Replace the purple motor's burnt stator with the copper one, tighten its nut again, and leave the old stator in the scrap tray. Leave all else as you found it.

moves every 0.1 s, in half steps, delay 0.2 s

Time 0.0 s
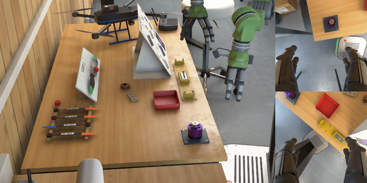C528 R557687713499597475432517572126t518426647i518574647m482574647r482426647e629641754 L575690596486599491515511598126t518574647i518426647m482426647r482574647e613645671

hold
R501500502 B498502504
B493506516
B485512531
L507500496 B478518546
B472523558
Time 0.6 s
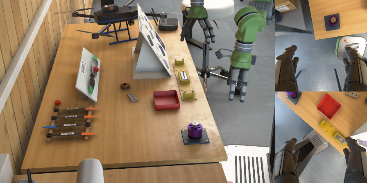C528 R558687709500597475430518569126t518426647i518574647m482574647r482426647e629641753 L579690593487599490512512599126t518574647i518426647m482426647r482574647e615645669

B468526568
B465528572
B464528573
B466527570
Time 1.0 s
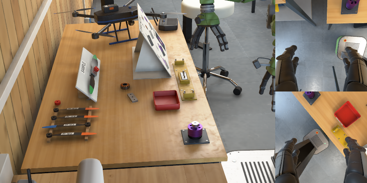C528 R569687683504597476419517556126t518426647i518574647m482574647r482426647e630641741 L611690572489599488495511599126t518574647i518426647m482426647r482574647e629645656

B470524564
B475520554
B480516541
B488510526
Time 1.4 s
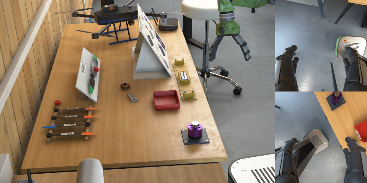C528 R586687657508597477410517539126t518426647i518574647m482574647r482426647e634641725 L649690557491599486475511596126t518574647i518426647m482426647r482574647e651645642

hold
hold
hold
hold
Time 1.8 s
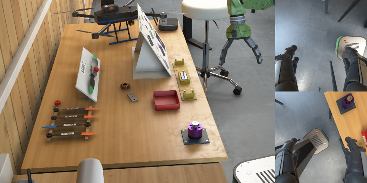C528 R593687649510597478407517533126t518426647i518574647m482574647r482426647e637641719 L662690554492599486469511594126t518574647i518426647m482426647r482574647e661645638

hold
hold
hold
hold
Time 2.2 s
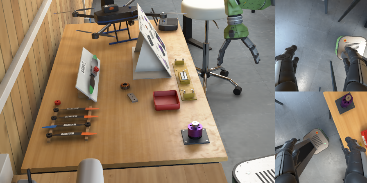C528 R591687650510597478407518533126t518426647i518574647m482574647r482426647e637641719 L660690554492599485469512594126t518574647i518426647m482426647r482574647e661645638

hold
hold
R490498506499504503500t500503500i500497500m500497500r500503500 L488498503499512498500t500497500i500504500m500504500r500496500
R481496512501508506500t500509500i500491500m500491500r500509500 L475496501500528496500t500491500i500509500m500509500r500491500
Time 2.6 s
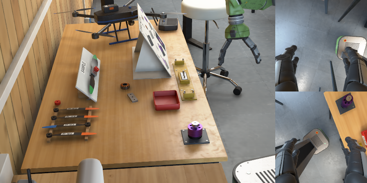C528 R592687650510597478407517533126t518426647i518574647m482574647r482426647e637641719 L661690554492599486469511594126t518574647i518426647m482426647r482574647e661645638

R466492521502514511500t500512500i500488500m500488500r500512500 L456494501497550492500t500488500i500512500m500512500r500488500
R451488528500520514500t500510500i500489500m500489500r500511500 L436492502495572489500t500490500i500511500m500511500r500489500
R436486537500526519500t500507500i500489500m500489500r500511500 L415490503496594486500t500493500i500511500m500511500r500489500
R425484542499530522500t500505500i500489500m500489500r500511500 L402488505496608486500t500494500i500511500m500511500r500489500
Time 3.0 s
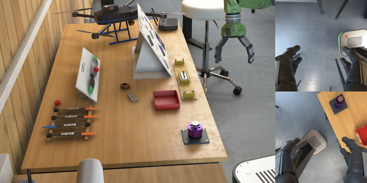C528 R586686653503597478409512540110t518437647i518563647m482563647r482437647e637641720 L654689554493599486496514599110t518563647i518437647m482437647r482563647e662645638

R420482542498532523500t500505500i500489500m500489500r500511500 L397486505496614486500t500495500i500511500m500511500r500489500
R419482543496532524500t500506500i500489500m500489500r500511500e503502501 L396486503496616486500t500494500i500511500m500511500r500489500e495514451
R420484545494532525500t500508500i500496500m500496500r500504500e508514502 L397488505497616488500t500493500i500511500m500511500r500489500e493510466
R420484545493532526500t500508500i500496500m500496500r500504500 L399488508499616487500t500492500i500511500m500511500r500489500
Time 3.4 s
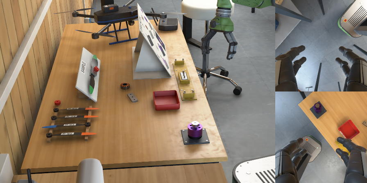C528 R570682661484596478419500559090t518444647i518550647m482550647r482450647e639642720 L633687555495599488569513571089t518555647i518450647m482450647r482550647e665646632

R421482544491530527500t500508500i500497500m500497500r500503500 L402486516499616487500t500491500i500512500m500512500r500488500
R421482544490530525500t500501500i500492499m500492499r500508499 L408484527498614489500t500491500i500512500m500512500r500488500
R420484545488530526500i500499500m500499500r500501500 L415486541499614491500t500491500i500512500m500512500r500488500
R420484545487530525500t500502500 L420486552498616489500t500491500i500512500m500512500r500488500
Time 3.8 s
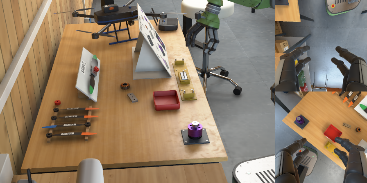C528 R552679671463590478435492576074t518454647i518544647m482544647r482456647e640644720 L612684557496599490600504494066t518545647i518464647m482464647r482536647e661647621

R423484546485528526500t500508499i500491499m500491499r500509499 L424488559498616489500t500488500i500513500m500513500r500487500
R421482544484526527500t500501500i500501500m500501500r500499500 L425488561499616491500t500488500i500506500m500506500r500494500e473486491
R420482545484526527500t500501500e490512495 L425486561502616492500t500487500i500505500m500505500r500495500e469478491
R421484544481526526500t500499500e486514492 L426486563502616492500t500494499i500502499m500502499r500498499e464476492
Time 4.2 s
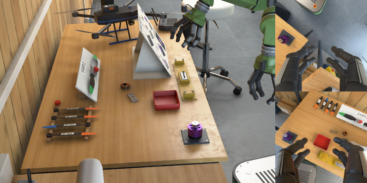C528 R534676680444580479454491588065t518458647i518539646m482539646r482461646e639647719 L595682569497600492561496421038t518532647i518478647m482478647r482522647e655646617

R432488538482522523500e485514495 L428488562500614493500t500495498i500510497m500510497r500490497e461480494
R443488533484518519500e486510497 L425486561501616494500t500497500i500501500m500501500r500499500e455478495
R459490525488512515500 L427486560501616494500t500497499i500503499m500503499r500497499e451480497
R475492516492508510500 L428486562501616494500t500491498i500511496m500511496r500489496e447480498
